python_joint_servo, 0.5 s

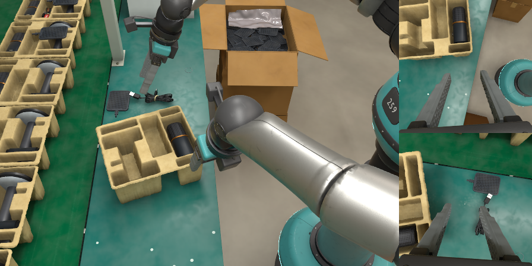R joints 108 44 -125 81 -86 50 33, 568 -258 126, 40 2 -91, 6 -100 0, 50. L joints 116 39 -118 107 -69 50 -13, 424 38 174, 14 -38 -91, -95 -31 -1, 52. Torso joints 164. Camera 466 472 759, -3 -65 -76, -100 5 0
right.servo_j([1.893, 0.770, -2.181, 1.406, -1.502, 0.881, 0.571])
right.gripper.move(0.050)
left.servo_j([2.018, 0.675, -2.062, 1.875, -1.205, 0.875, -0.225])
left.gripper.move(0.052)
torso.move(0.164)

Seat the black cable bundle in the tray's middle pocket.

right.servo_j([1.813, 0.990, -2.153, 1.578, -1.741, 0.840, 0.737])
left.servo_j([2.017, 0.674, -2.062, 1.871, -1.204, 0.877, -0.226])
